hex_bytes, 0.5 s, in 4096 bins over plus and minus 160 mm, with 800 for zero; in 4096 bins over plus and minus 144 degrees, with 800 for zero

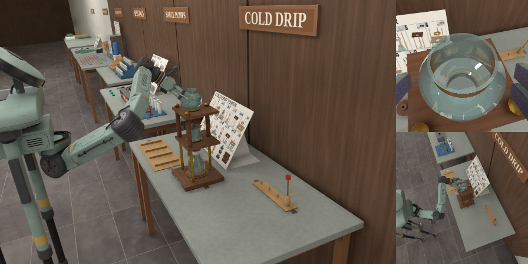R -71 422 1485, 76 64 11, 15 -1 -99, 120. Base. Camera 854, -3 38 93, 100 7 0

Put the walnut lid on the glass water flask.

7877274BA7FB7F17FF223800800800
